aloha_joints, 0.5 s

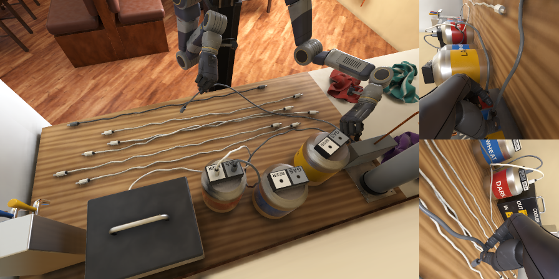R joints -28 -2 2 141 -39 -107 -6, 332 -229 139, 0 -47 -88, 100 -1 0, 0, tips 15 37 125, 16 53 126, 6 45 63, -10 43 56, -22 42 51. L joints 23 42 -2 56 55 -77 -132, 665 276 56, 73 -2 -69, 2 100 0, 12, tips 15 -27 124, 15 -66 125, 7 -44 74, -10 -40 66, -21 -39 59. Torso joints 565. Base. Camera 908 -370 736, -50 15 -85, 29 96 0
[0.404, 0.735, -0.033, 0.975, 0.952, -1.344, -2.296, 0.13, 0.015, -0.027, 0.124, 0.015, -0.066, 0.125, 0.007, -0.044, 0.074, -0.010, -0.040, 0.066, -0.021, -0.039, 0.059, -0.481, -0.027, 0.027, 2.468, -0.689, -1.867, -0.113, 0.00, 0.015, 0.037, 0.125, 0.016, 0.053, 0.126, 0.006, 0.045, 0.063, -0.010, 0.043, 0.056, -0.022, 0.042, 0.051, 0.565, 0.000, 0.000, 0.000]

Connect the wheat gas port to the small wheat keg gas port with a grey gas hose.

[0.403, 0.737, -0.033, 0.971, 0.952, -1.342, -2.297, 0.13, 0.015, -0.027, 0.124, 0.015, -0.066, 0.125, 0.006, -0.044, 0.074, -0.010, -0.041, 0.065, -0.021, -0.039, 0.059, -0.545, -0.370, -0.096, 2.331, -0.760, -1.594, 0.302, 0.00, 0.017, 0.058, 0.117, 0.020, 0.032, 0.117, 0.006, 0.044, 0.063, -0.010, 0.043, 0.056, -0.021, 0.041, 0.051, 0.565, 0.000, 0.000, 0.000]
